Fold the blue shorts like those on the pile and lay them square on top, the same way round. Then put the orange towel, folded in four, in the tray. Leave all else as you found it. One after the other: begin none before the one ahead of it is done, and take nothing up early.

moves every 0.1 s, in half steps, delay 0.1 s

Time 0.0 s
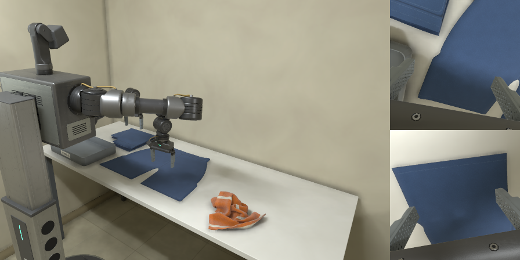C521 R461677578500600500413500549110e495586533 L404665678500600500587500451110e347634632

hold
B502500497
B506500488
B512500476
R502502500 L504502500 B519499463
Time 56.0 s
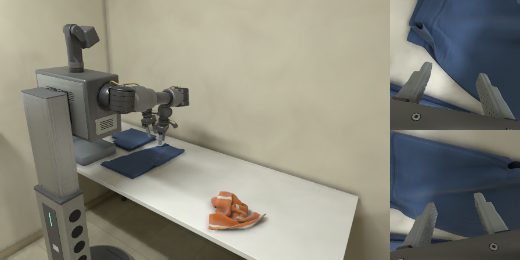C521 R452685667488599505475501403057e480595610 L431686698523597489455500411064e359610685

R535506535502534506500 L486500495506510508500e510486502
R533506533500532504500 L488500496504510508500e510486500
R527504531500528504503 L490500496504508508500e510486500
R521502527500522502500 L492500498502506506500e508486500
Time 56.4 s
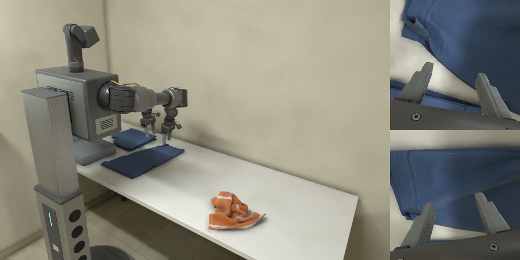C521 R458686673486599507456500410060e478596611 L429686697517598490450500414061e360608685

R515502519500516502500 L494498498502504504500
R508502510 L496498498
hold
hold
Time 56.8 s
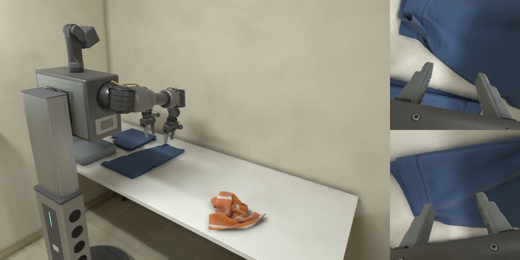C521 R460686676485598509447499415060e475597613 L427686697515598491448500415061e362606685

hold
L500500500500502500500 B504500499
B516500495
B531500489
B541499485
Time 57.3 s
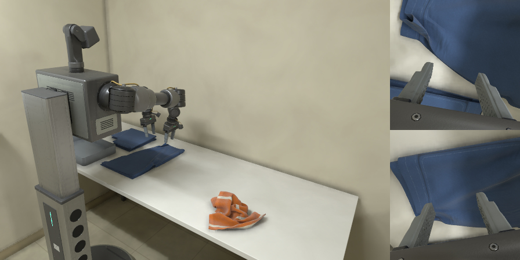C521 R463685678486599509447500415060e479597616 L430685698515598491446501416061e367606690

B544499484
B539499487
B525500493
hold
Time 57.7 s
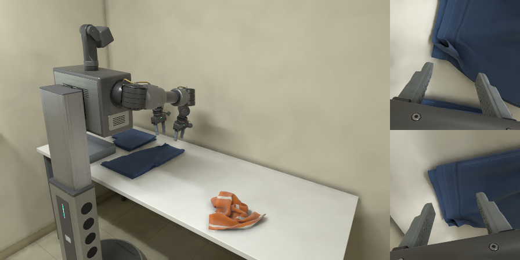C521 R480688689485598509443499418060e490597624 L448687711514599489443499418061e381606703

hold
hold
hold
hold
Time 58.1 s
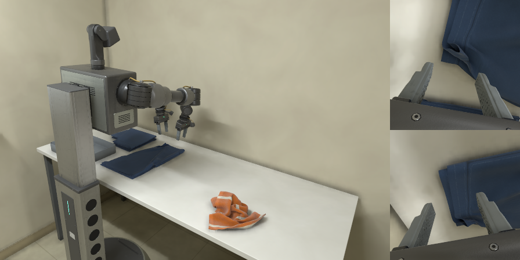C521 R480687690486599509443499418060e493597623 L448687712514598490443500418061e378606705

R504504502
hold
hold
hold
